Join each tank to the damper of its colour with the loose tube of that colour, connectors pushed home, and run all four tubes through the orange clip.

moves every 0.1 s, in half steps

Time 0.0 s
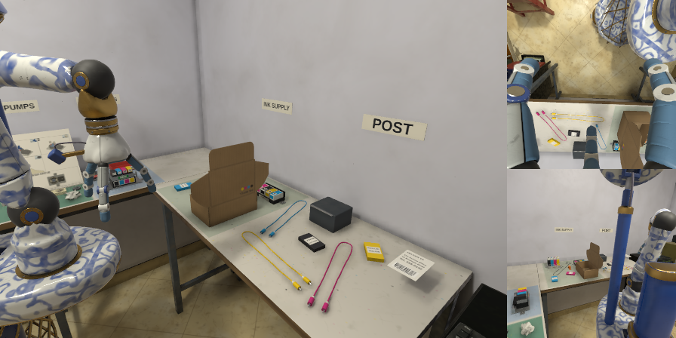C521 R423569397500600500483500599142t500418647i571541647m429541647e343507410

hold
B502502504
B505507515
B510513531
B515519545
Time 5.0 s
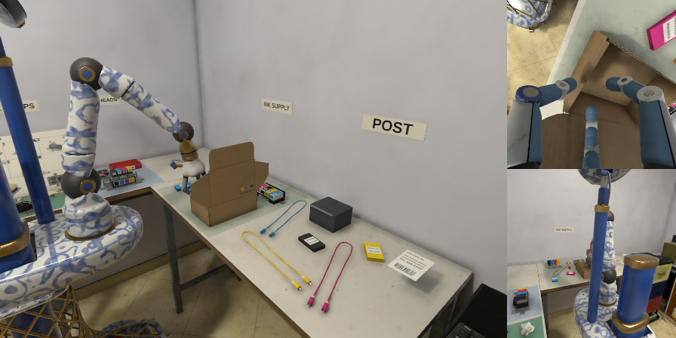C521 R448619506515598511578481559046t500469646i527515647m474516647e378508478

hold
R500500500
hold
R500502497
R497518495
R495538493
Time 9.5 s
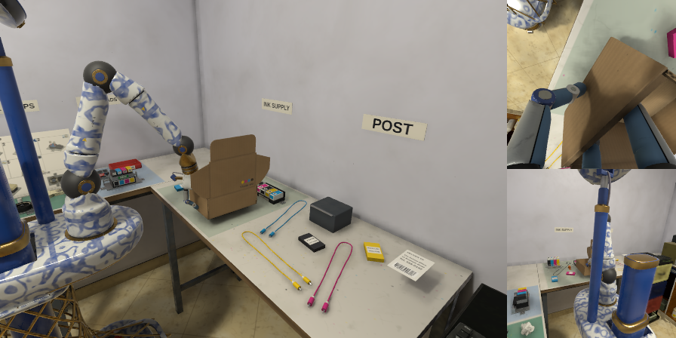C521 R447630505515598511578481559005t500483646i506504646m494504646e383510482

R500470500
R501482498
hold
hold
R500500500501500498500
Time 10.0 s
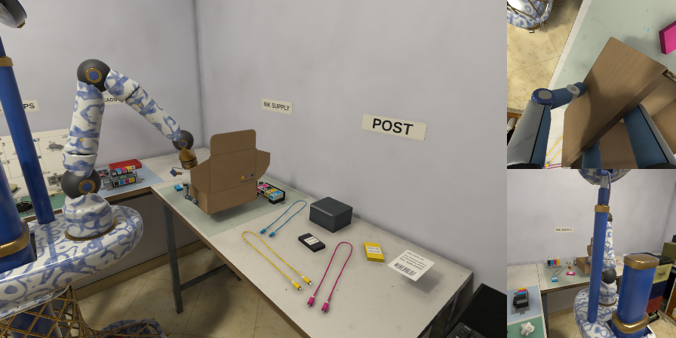C521 R447626505515598511578481559005t500483646i506504646m494504646e381509480

hold
hold
R491500518500496500500
R479500537500492500500
R470498555501488498500
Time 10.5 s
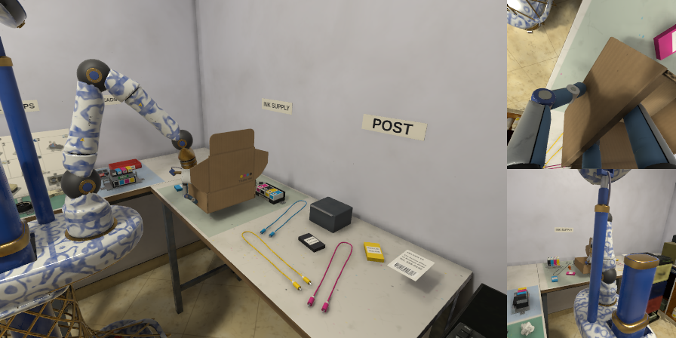C521 R445626509515598512576481562005t500483646i506504646m494504646e380509481

R463498567501484498500
R457500578500478500500
R454500586500476500500
R452498587501474498500
R452498584501472498500e488506529
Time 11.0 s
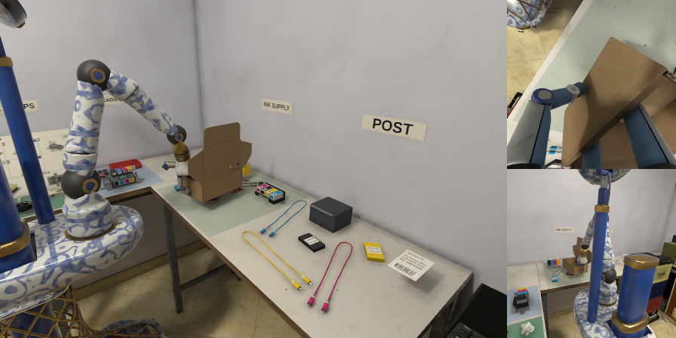C521 R434626530513598514563481575005t500483646i506504646m494504646e378509486

R452500584502470501500
R454498586502468501500
R455498584501468498500
R452498584501468498500
R451500586502468501500
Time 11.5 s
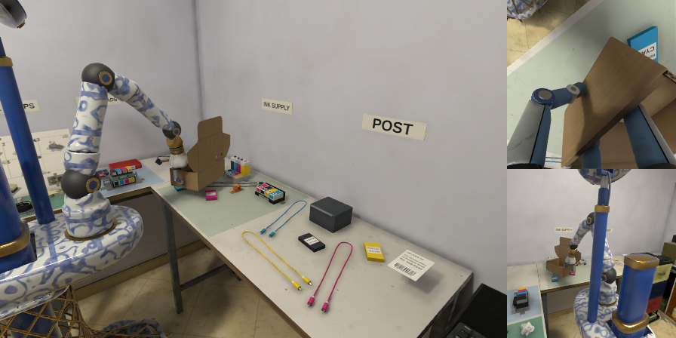C521 R422626553508598517538481590005t500483646i506504646m494504646e376512495

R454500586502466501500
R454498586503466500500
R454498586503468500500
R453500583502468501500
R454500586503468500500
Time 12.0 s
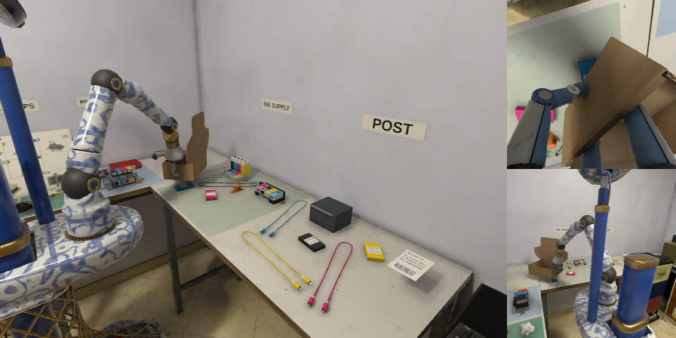C521 R408626579501598518506482598005t500483646i506504646m494504646e377519509

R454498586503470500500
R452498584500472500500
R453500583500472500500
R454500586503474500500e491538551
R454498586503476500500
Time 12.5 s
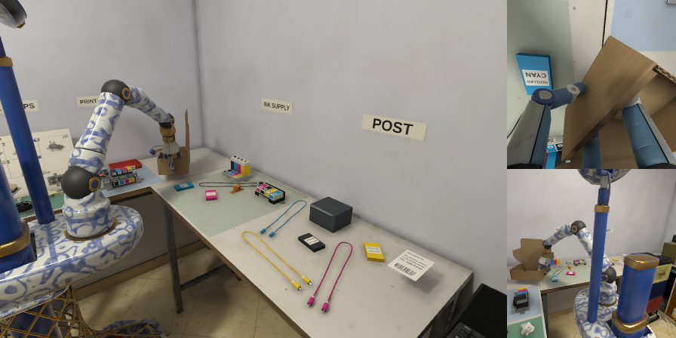C521 R397626600497598518483482597004t500483646i506504646m495504646e376527520

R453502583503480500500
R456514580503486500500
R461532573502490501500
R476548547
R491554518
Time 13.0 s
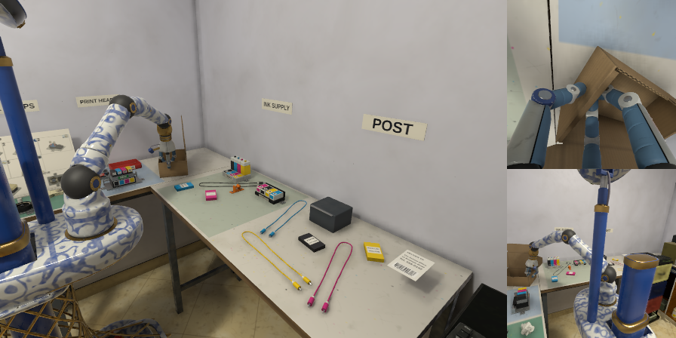C521 R386632619495598517471482594004t500483646i506505646m495504646e374542534

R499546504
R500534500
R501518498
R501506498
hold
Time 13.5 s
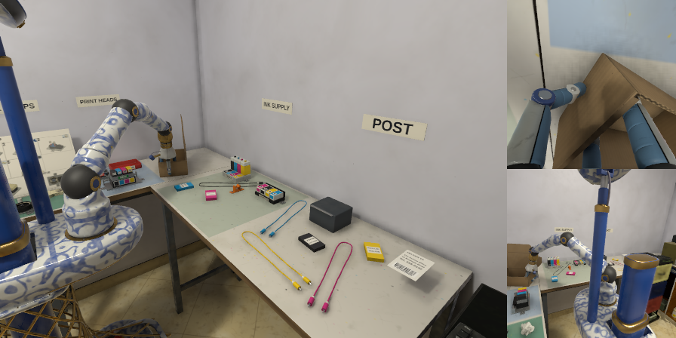C521 R386640620495598518471481594004t500483646i506505646m495504646e374545536

hold
Rt500509496i491494494m510493493
Rt500503499i497498498m503498498
Rt500499500i501500500m499500500
Rt500499500i501500500m499500500
Rt500498500i502500500m499500500
Rt500498500i502501500m498501500
Rt500494500i507503500m494503500
Rt500491500i514507500m486507500
Rt500494500i512506500m488506500
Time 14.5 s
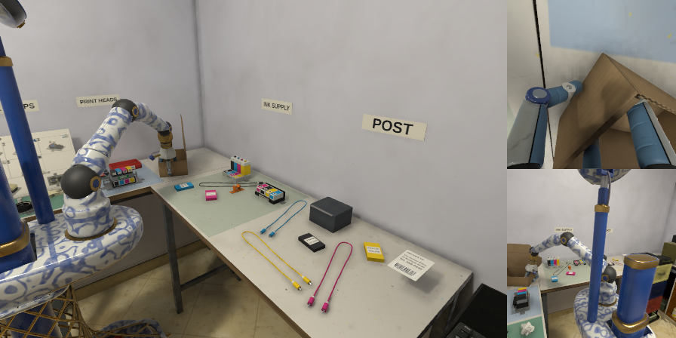C521 R386640620495598518471481594020t500476647i513509646m488508647e375545536

Rt500499500
Rt500503500i503501501
hold
hold
hold
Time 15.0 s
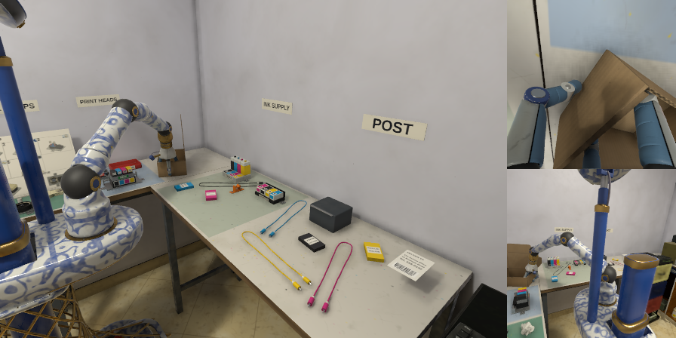C521 R386640620495598518471481594032t500476647i521512647m479512647e374545536

R504472501
R509442502
R507416498
R505404491
R511414460500502500500
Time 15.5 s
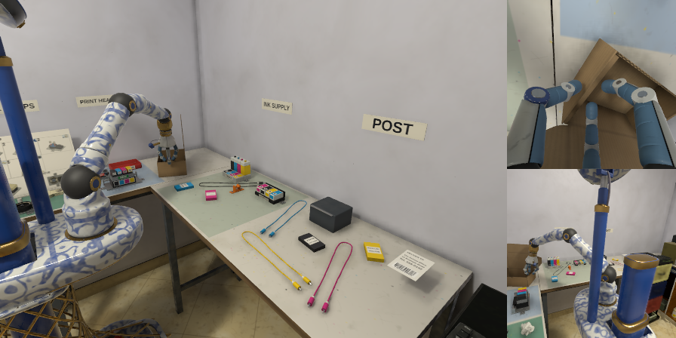C521 R388622619495598519471481594032t500476647i521512647m479512647e374538532

R521432428500508500500
R525448406497526500500
R529462398496542502500
R536474401496550502500
R546480409497554500500
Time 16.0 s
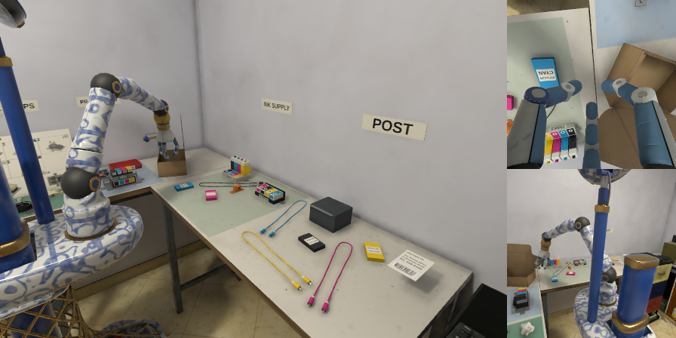C521 R396610594500598519502481598032t500476647i521512647m479512647e372520512

R553484419497556500500
R558488426496556499500
R560490430496556499500
R559490432497556500500
R561490428500556500500
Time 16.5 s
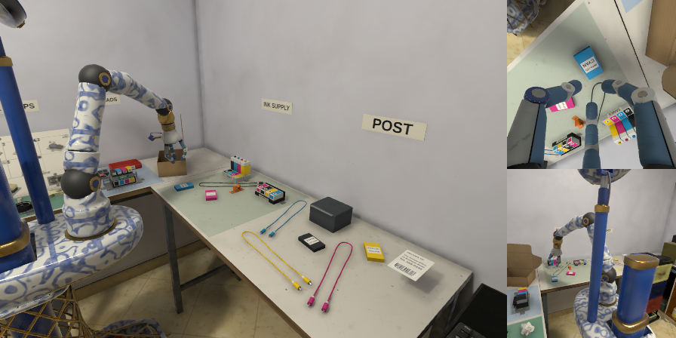C521 R411607574509598515551483584032t500476647i521512647m479512647e371513499

R563490425500554500500e493486469
R565490426500552497500
R564490428500548497500
R557490433500538500500
R546492444500526500500
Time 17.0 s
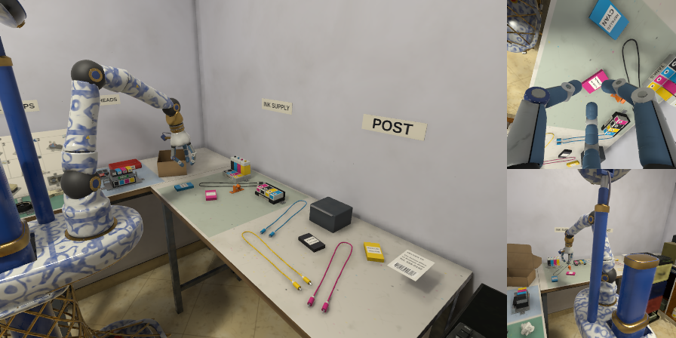C521 R427604554515598511581482555032t500476647i521512647m479512647e370509491

R526494470498514499500
hold
hold
hold
hold
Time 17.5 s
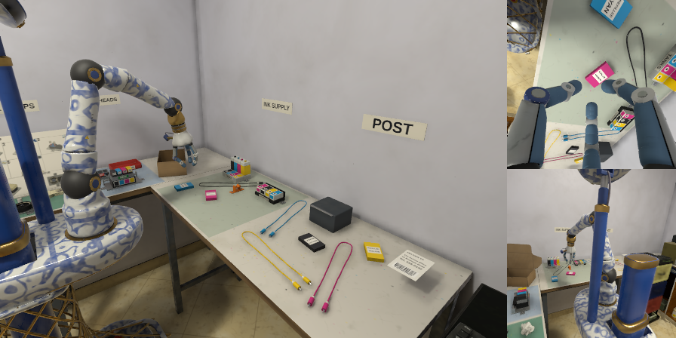C521 R429604552516598510583482552032t500476647i521512647m479512647e371509489

R500502510504504501500
R498506532516516502500
R499508560529532508500
R502508588543550513500e514508518
R511506610556570519500e520512523
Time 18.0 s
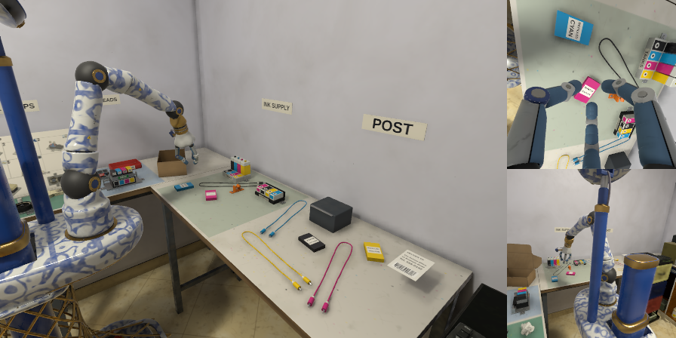C521 R430606567515594529596479520032t500476647i521512647m479512647e372510493

R524502622567590527500e525514527
R542494622576606536500e531518529
R568490604581620543500e539520528
R592492574581630548500e544522524
R610500535582638554500e550524524
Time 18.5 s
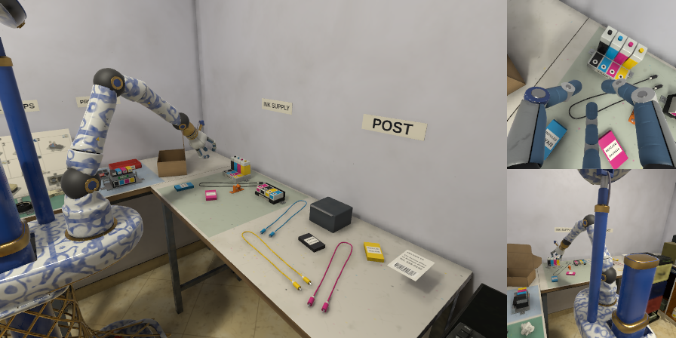C521 R448605594538570561559532426032t500476647i521512647m479512647e381516501

R613514495578640556500e552526518
R607532457571640553500e556526513
R590550423560634547500e554526509
R566556409550622539500e546524506
R539558408540606534500e539522505
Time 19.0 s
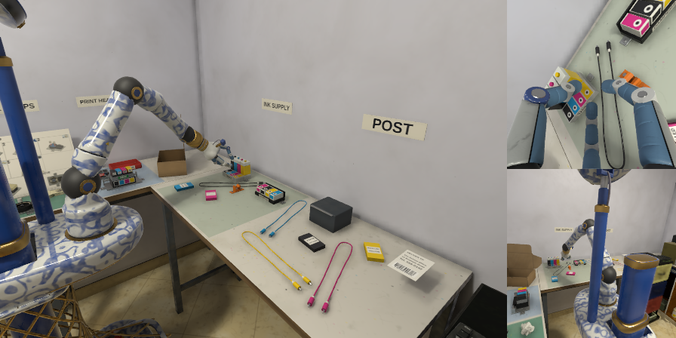C521 R472615577570565529449575458032t500476647i521512647m479512647e394523505

R517550420527584527500e530518503
R505538438516562518500e522514502
R500524464510536510500e514508501
R500510484502516504500
hold
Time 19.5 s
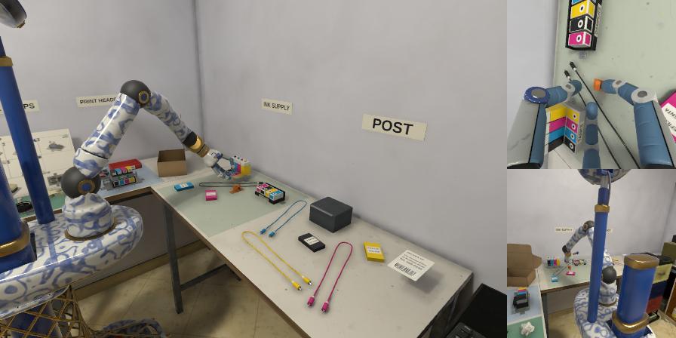C521 R473623565570571509430571491032t500476647i521512647m479512647e399525505

R500498500500500500500
hold
hold
R500500500 B505500500
B513500500
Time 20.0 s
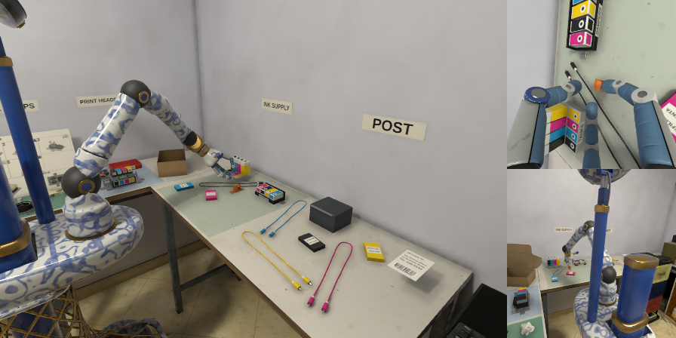C521 R474622566570570510430571491032t500476647i521512647m479512647e400525506

B522500499
B530499499
B535499499
B537499499
B538500499
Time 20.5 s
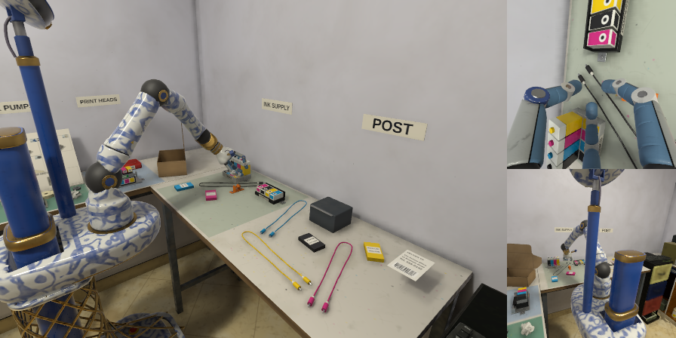C521 R489623576570571509430571491032t500476647i521512647m479512647e413525515

B535500499
B530500499
B522499499
B514499500
hold
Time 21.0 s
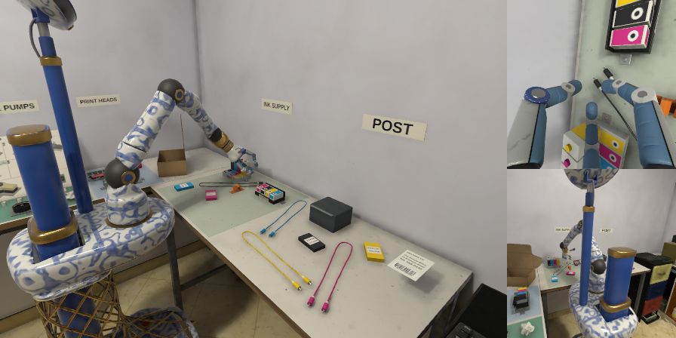C521 R499623583570571509430571491032t500476647i521512647m479512647e424525523

hold
hold
hold
hold
hold
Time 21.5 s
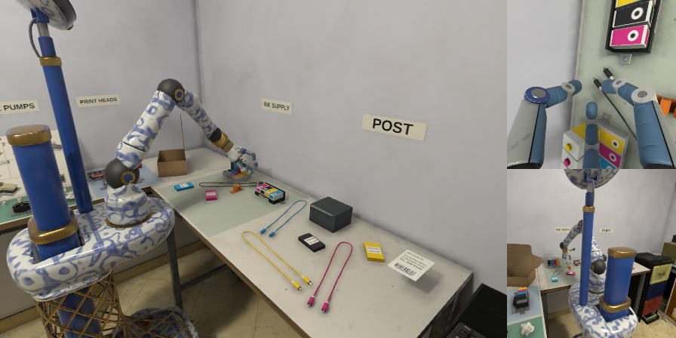C521 R499623583570571509430571491032t500476647i521512647m479512647e425525523

R501520508
R504542518500500503500
R504554524
R503554522500500500500
R501548521500498497500
